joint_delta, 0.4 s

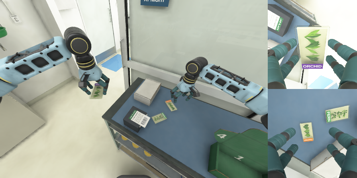R joints 77 53 -76 91 82 -94 -64, 517 -278 1066, 0 1 -100, -19 98 1, 60, tips 19 -38 131, 19 38 131, -19 38 131, -19 -38 131. L joints 96 46 -79 106 95 -103 -29, 462 171 1194, 6 0 -100, 0 100 0, 55, tips 18 35 131, 19 -36 131, -19 -35 131, -19 35 131. Torso joints 821. Base. Head 0 45. Camera 136 0 1524, 71 0 -71, 0 -100 0

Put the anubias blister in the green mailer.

R427394473288438641347514t500493500i500506500m500507500r500493500 L500500500499500500500486t500497499i500506499m500506499r500493499 E500500
